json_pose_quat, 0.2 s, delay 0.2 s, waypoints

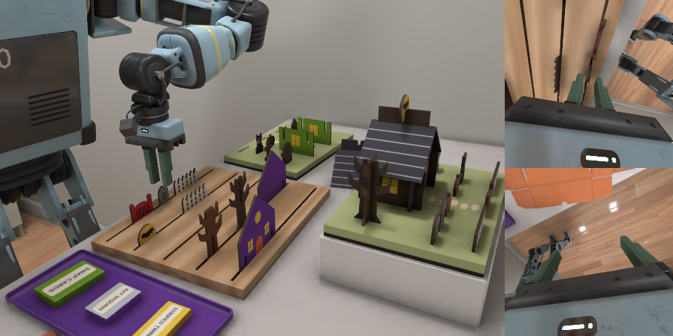R 310 -507 1057, 0 0 -100, 0 -100 0, 110. L 336 130 874, 0 0 -100, -97 -23 0, 22. Base. Camera 1026 -334 1235, -63 67 -40, 74 67 -5
{"right": {"position": [0.310, -0.507, 1.057], "rotation": [0.000, 1.000, 0.000, 0.000], "gripper": 0.110}, "left": {"position": [0.336, 0.130, 0.874], "rotation": [0.001, -0.786, 0.619, -0.002], "gripper": 0.022}, "base": [0.000, 0.000, 0.000]}

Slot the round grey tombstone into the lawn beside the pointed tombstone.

{"left": {"position": [0.336, 0.132, 0.843], "rotation": [0.001, -0.787, 0.616, 0.002]}, "base": [0.000, -0.001, 0.000]}
